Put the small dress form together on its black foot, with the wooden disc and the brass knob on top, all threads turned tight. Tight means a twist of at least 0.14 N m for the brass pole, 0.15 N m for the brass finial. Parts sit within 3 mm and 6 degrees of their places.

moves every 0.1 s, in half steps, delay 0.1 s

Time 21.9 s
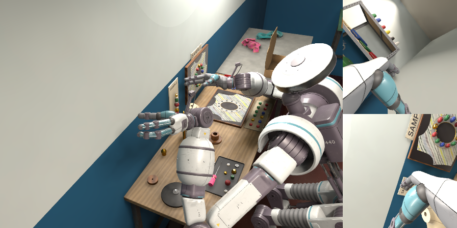C538 R526702575420482443440529574119t521486652i530630654m506630655e654766650 L473660446401488491487534593119t521513652i530370654m506370654e518757395

hold
R500496500e495510493 L500496500e497510514
R500488500e489528475 L502488500e495534544
R500478500e484538460 L502480500e494546570
R500470498e481532453 L500470500e497538577
R499500504 L500498502e500482480
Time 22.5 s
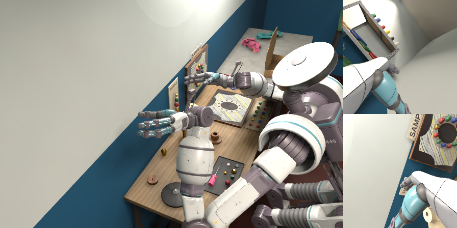C538 R526701575420483442440529575119t521486652i530630654m506630655e653769647 L473659445401489491487534593119t521514652i530370654m506370654e517763403

R501498504500500500500
hold
hold
hold
hold
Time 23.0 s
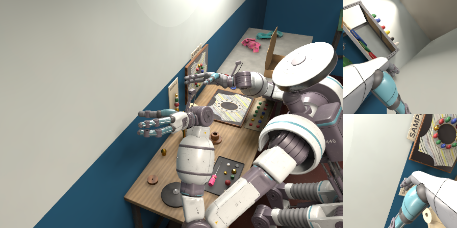C538 R526701576420483442440529575119t521486652i530630654m506630655e653769647 L473658446401488491487534593119t521514652i530370654m506370654e517761401

B499502500
B498504500
L500500498 B496506500
B495507500
B495508500
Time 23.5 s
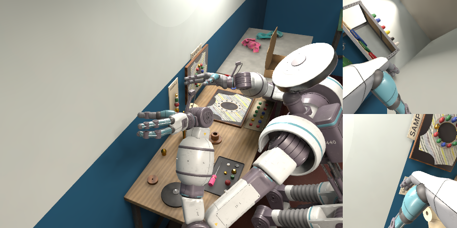C538 R526701574420483442440529575119t521486652i530630654m506630655e653768646 L473658444401488490487534593119t521514652i530370654m506370654e517761399

B495507500
B496506500
R500500500 B497504500
B499503500
hold
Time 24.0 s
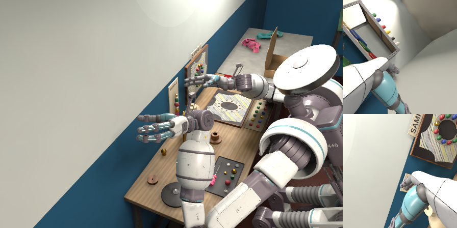C538 R526700570420483442440529575119t521486652i530630654m506630655e653769642 L473658439401488490487534593119t521514652i530370654m506370654e517761395

hold
hold
hold
hold
hold
hold
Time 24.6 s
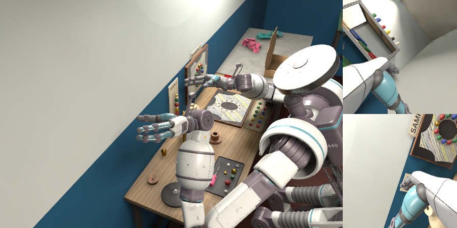C538 R526700570420483442440529575119t521486652i530630654m506630655e653768641 L473658439401488490487534593119t521514652i530370654m506370654e517761395

hold
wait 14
Re506482511
Re513456525
Re518440534
Re518436534
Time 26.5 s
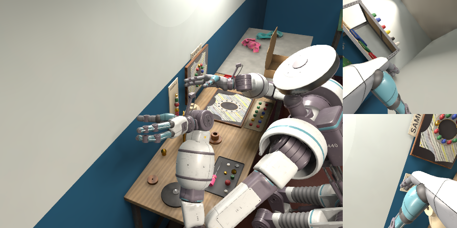C538 R525700570420482443440529575119t521486652i530630654m506630655e654765644 L473658439401488490487534593119t521514652i530370654m506370654e517761395

Re516436530
Re515436528
Re513438525
Re512448521
hold
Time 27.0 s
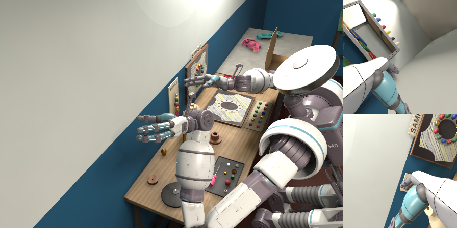C538 R526700570420482443440529575119t521486652i530630654m506630655e658749651 L473658439401488490487534593119t521514652i530370654m506370654e516761395

hold
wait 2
L500498500
R500492500e496520489 L500492500e497522534
R500482500e489542475 L502484500e496540569
R500474500e486546467 L502474502e497538583
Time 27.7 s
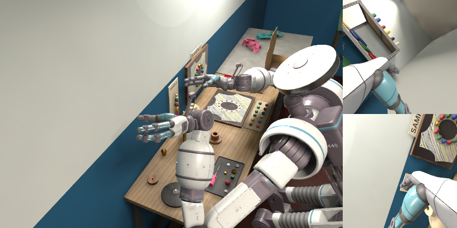C538 R526700570420483442440529575119t521486652i530630654m506630655e658746652 L473658439401488490487534593119t521514652i530370654m506370654e516762397

R500464500e485538464 L502464500e501524584
R502452498e483528462 L500454498e501512584
R502446498e479520461 L500448498e498500587
R500446498e477512463 L500446500e500490582
R498450500500500502500e482502466 L500450502502500502500e504484570
